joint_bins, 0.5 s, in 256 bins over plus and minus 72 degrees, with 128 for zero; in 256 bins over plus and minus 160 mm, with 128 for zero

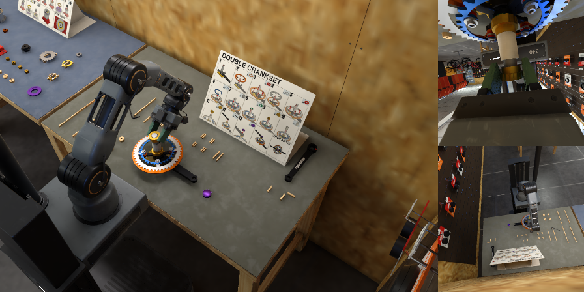R joints -3 43 100 3 90 3, 384 26 133, -79 2 -62, -3 -100 1, 40. Torso joints 584. Base. Camera -278 -723 1273, 51 36 -78, 58 -82 0

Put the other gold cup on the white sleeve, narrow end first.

128 130 128 128 126 128 81 128 128 128 128
